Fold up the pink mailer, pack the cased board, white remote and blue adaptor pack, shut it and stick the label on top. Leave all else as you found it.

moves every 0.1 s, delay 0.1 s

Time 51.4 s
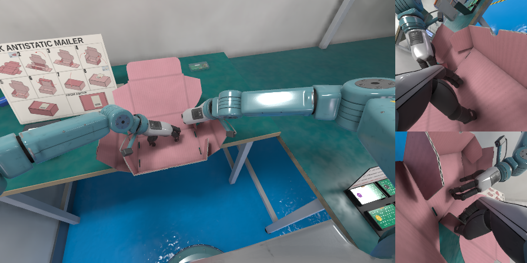C552 R496620363497573569401508487000t514541623i522552625m504553624e586559314 L468632345496598521405503468071t515497624i522411626m504411625e404564277 E486552

R504512482495500499500t507531484m501490496
R504513483492500498500
R504514485489500497500
R504515487488500497500
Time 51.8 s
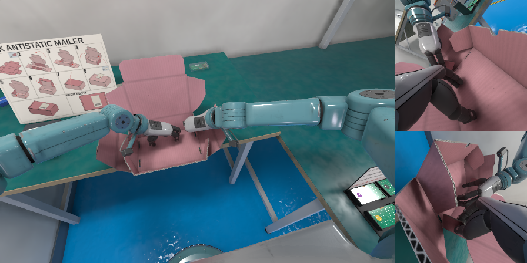C552 R497622356497574568401507487000t514540623i522552625m505553624e589562312 L468632345496598521405503468071t515497624i522410626m504411625e404564277 E486552

R502512492491500497500
R502509495494501498500
R501506498
hold
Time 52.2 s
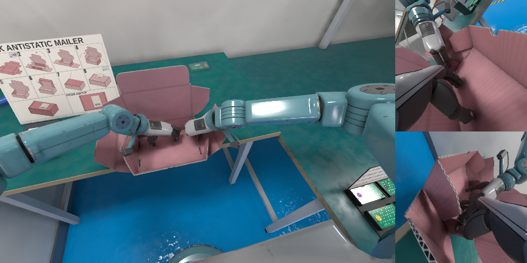C552 R498625353499580560401509486000t514540624i522552625m505552624e588560313 L468632345496598521405503468071t514497624i522410626m504411625e404564277 E486552

Rt508532483m499491496
L498506499
L498494499
L495479497501496499500t501494501i500506500m500504500
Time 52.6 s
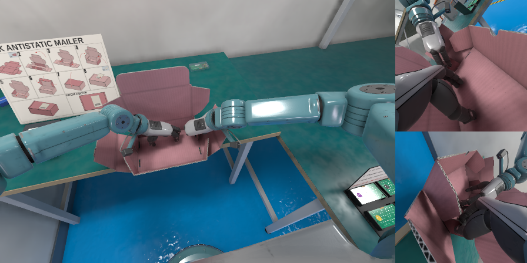C552 R498625353499580560401509486000t514540624i522552625m504552624e588560313 L468632345496598521405502468071t514496624i521410626m504411625e404564277 E486552

L492463491504490495500t501487501i500510500m500506500
L488459485505485493500t501479499i500514499m500509499
L484460483505484492500t500499500i500500499m500502500
L481462484505484492500i500497500
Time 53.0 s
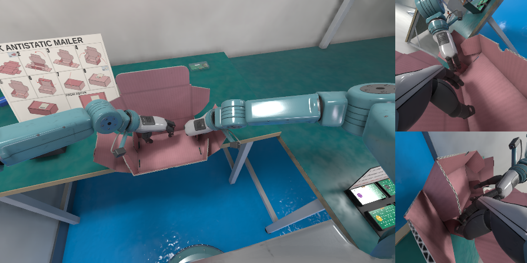C552 R498625352499580559401509486000t514540624i521552625m503552624e588559313 L465620341498597524410509457052t516485625i521419626m504417625e394558272 E486552

L477466484505484491500
Rt510532483i498479489m502492497 L474469484505483491500
L472473485505483492500
L470476485505484492500
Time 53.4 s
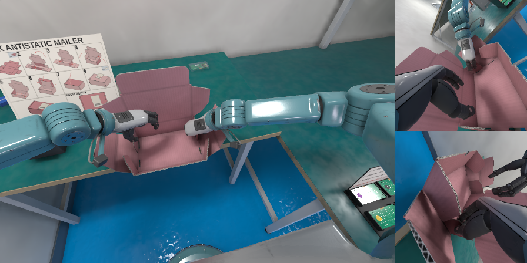C552 R498625352499580559401509486000t514540624i521552625m503552624e588559313 L456605334503595532425523438058t515489624i521416626m504416625e382557258 E486552

L467480485504484492500
L465483484505484492500
L465487484505484492500
L464492483505484492500
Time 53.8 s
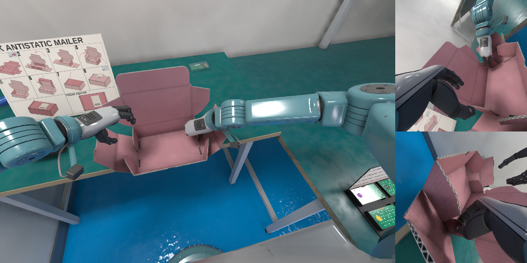C552 R498625352499580559401509486000t514540624i520552625m505552624e588559313 L443595328505592540444536425058t515490624i521416626m504416625e373557241 E486552

L464496482505484492500e489493457
L465502480505484492500
L467507479505484492500
L469513477505483492500
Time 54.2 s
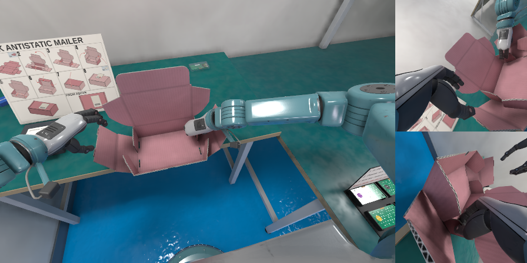C552 R498625352499581559401509486000t514540624i520552625m505552624e588559313 L428593320506588548468547418058t515490624i521416626m504416625e369555223 E486552

L473519475505483492500
L480526472505484492500
L488533469505484493500
L497538474505488494500
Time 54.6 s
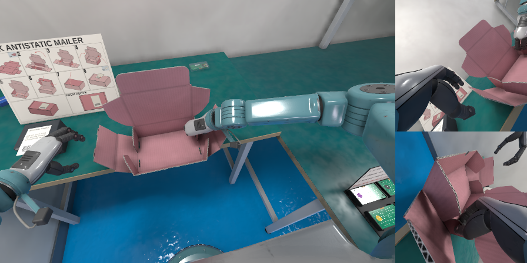C552 R498625352499581559401509486000t514540624i520552625m505552624e588559313 L416600310503583555493555417058t515490624i521416626m504416625e368552209 E486552

L505542488503494497500
L508541499501499499500e508530507
L509534503
L512520503501505498500t500502500i500498500m500498500
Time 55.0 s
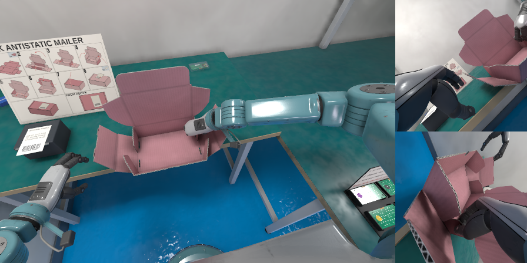C552 R498625352499581559401509486000t514540624i520552625m505552624e588559313 L417616303502580559505559420058t515490624i521416626m504416625e371562208 E486552

Rt511532482m500493497 L518505504502511495500
L523495506503513493500t500503500i500497500m500497500
L525492507502511492500
L526492506499507493500t500505500i500496500m500496500
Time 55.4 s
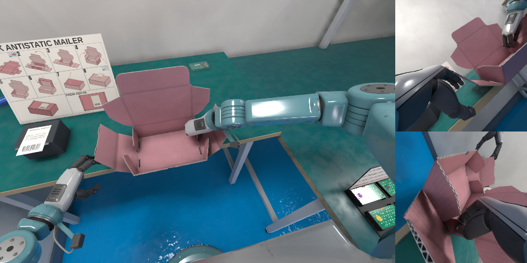C552 R498625352499581559401509486000t515541623i520552625m505553624e588559313 L424620305514578561499561421062t515491624i521415626m504414625e372566209 E486552

L525491505497503496500t500504500
L525492504497500499500t500505500i500495500m500496500
L526492504497499500500m500497500
L528494505497496500500i500496499
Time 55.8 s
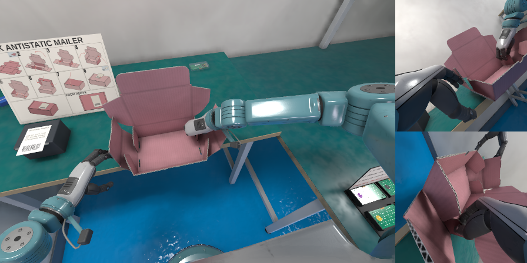C552 R498625352499581559401509486000t515541623i520552625m505553624e588559313 L435617307522578558499560420070t515496624i521411626m504411625e374570213 E486552

L528496506498492501500
L527498505499487501500e524535522
L526500505500483502500i501499500e533541523
L522501506502485502500t500498500i501503500m500501500
